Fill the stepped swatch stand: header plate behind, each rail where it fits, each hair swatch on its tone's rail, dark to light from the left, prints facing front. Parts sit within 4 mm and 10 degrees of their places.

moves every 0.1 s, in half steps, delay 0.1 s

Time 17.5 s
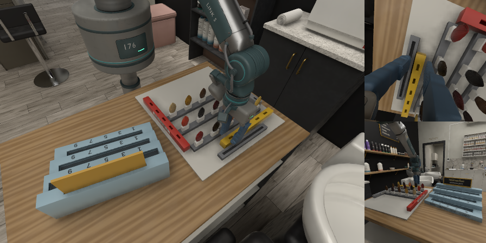C549 R540619345501600499440501580034e489502406

hold
R497496501
R499496502
hold
R499506502
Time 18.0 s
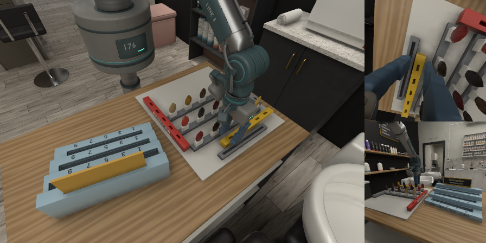C549 R540619345501600499440501580034e489502406

R499520502
R498532504
R497536503
R497526501500500500500
R501510498
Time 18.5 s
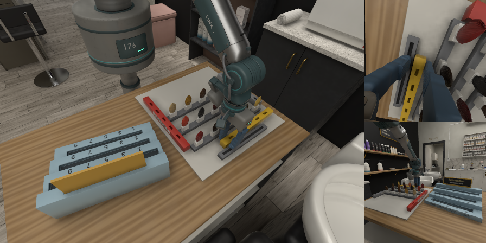C549 R540626345500600499440501580034e490506405

hold
R500496500
hold
hold
R497498501500500500481
hold
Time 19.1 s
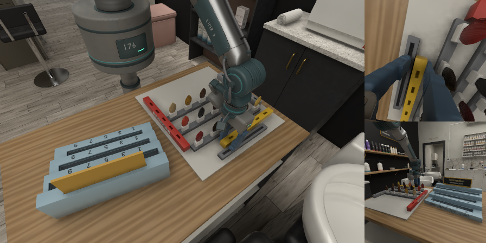C549 R540627344500600500440501580034e490509405

hold
hold
hold
hold
R499480502
R499458502
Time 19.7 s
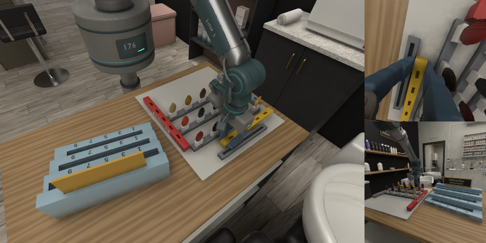C549 R540627344500600500440500580025e490509405

R499424502
R491404501
R469404496500502500500
R442422489500504500500
R414450482500506500500
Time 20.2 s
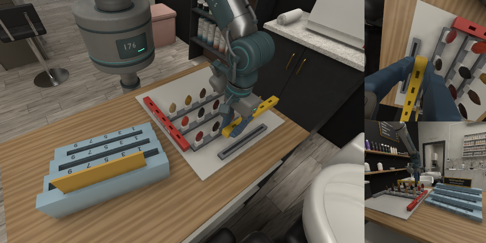C549 R538609344500600499440501580025e487494407

R399476478502508501500
R393490477502508501500
R394492478499506502500
R394492480499506502500
R394492480499506502500
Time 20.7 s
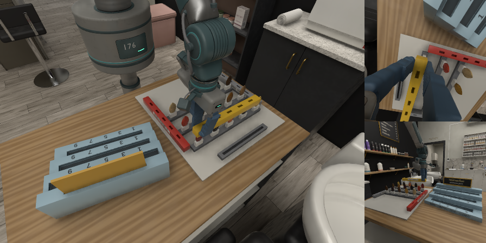C549 R512603337499600498445501583025e473481404

R394492478499506502500
R394492480499508502500
R395492481499508502500
R396492479499506502500
R396494479499506502500
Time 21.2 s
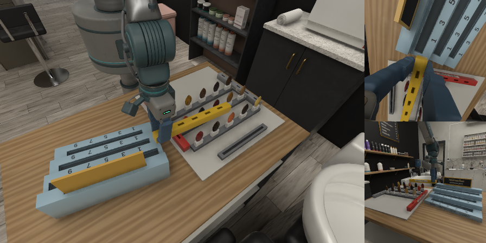C549 R484601331498600498450501587025e458476400

R396492479499508502500
R395492481499508502500
R395492481499506502500
R395498481499506502500
R396504479499506502500
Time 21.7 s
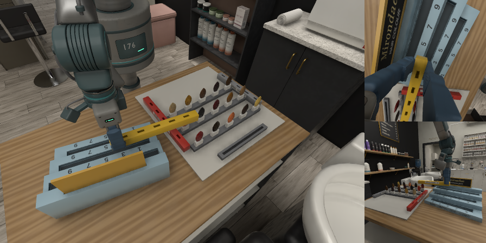C549 R455601324496600497456500590025e443474397

R400516480499506502500
R402526481499508502500
R407532484497506501500
R415528485497506501500
R439520490
